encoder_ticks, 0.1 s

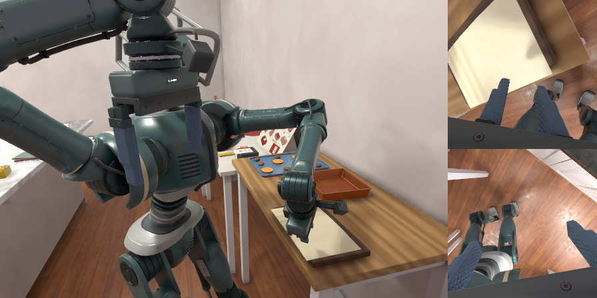R joints 6 135 28 106 -35 102 -148, 294 -295 433, 0 0 -100, 0 -100 0, 110. L joints 100 6 -110 94 -84 100 83, 407 64 108, 1 49 -87, -2 -87 -49, 34. Torso joints 439. Base. Camera 546 -541 563, -51 79 -33, 85 52 -5
2119,3589,2370,3258,1648,3209,368,110,3190,2119,801,3113,1096,3189,2989,34,439,0,0,2048

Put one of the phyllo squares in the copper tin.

2119,3590,2371,3257,1649,3210,368,110,3183,2003,772,3000,1121,3194,2979,34,438,0,0,2048
